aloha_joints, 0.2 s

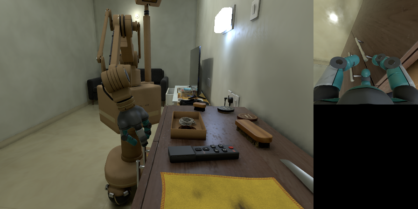R joints 32 64 129 19 91 -77, 647 -306 761, 16 28 -95, 68 66 31, 34, tips 0 -27 120, 24 14 120, -24 14 120. Torso joints 28. Camera 1115 -592 1027, -77 59 -26, 61 79 -1
[0.561, 1.124, 2.259, 0.324, 1.584, -1.343, 0.25, 0.000, -0.027, 0.120, 0.024, 0.014, 0.120, -0.024, 0.014, 0.120, 0.028]

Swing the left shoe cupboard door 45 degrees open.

[0.556, 1.173, 2.288, 0.323, 1.583, -1.338, 0.24, 0.000, -0.025, 0.120, 0.023, 0.013, 0.120, -0.023, 0.013, 0.120, 0.028]
